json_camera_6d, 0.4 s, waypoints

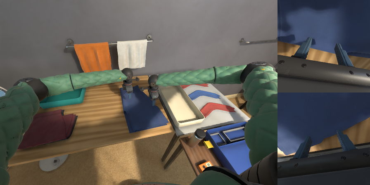R 108 71 861, 0 72 69, -22 -67 71, 68. L -83 19 885, 0 72 69, 28 67 -69, 62. Base. Camera 1492, 0 -72 -69
{"right": {"position": [0.108, 0.071, 0.861], "rotation": [-0.975, 0.155, -0.157, -0.220, -0.673, 0.706], "gripper": 0.068}, "left": {"position": [-0.083, 0.019, 0.885], "rotation": [0.961, -0.194, 0.199, 0.278, 0.667, -0.692], "gripper": 0.062}, "base": [0.000, 0.000, 0.000]}

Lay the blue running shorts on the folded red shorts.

{"right": {"position": [0.106, 0.064, 0.874], "rotation": [-0.978, 0.145, -0.147, -0.206, -0.678, 0.706], "gripper": 0.062}, "left": {"position": [-0.085, 0.089, 0.847], "rotation": [0.978, -0.146, 0.152, 0.211, 0.674, -0.708], "gripper": 0.062}, "base": [0.000, 0.000, 0.000]}
